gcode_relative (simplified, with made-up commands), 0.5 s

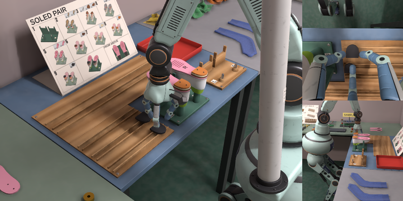R 297 133 58, 0 0 -100, 49 87 0, 40, tips 0 -28 146, 24 14 147, -24 14 147. Base. Camera -301 861 849, 52 -60 -61, -75 -66 1

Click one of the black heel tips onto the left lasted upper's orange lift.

G91 G1 X-0.4 Y-0.4 Z-5.0 A0.0 B0.0 C0.0 S39.9
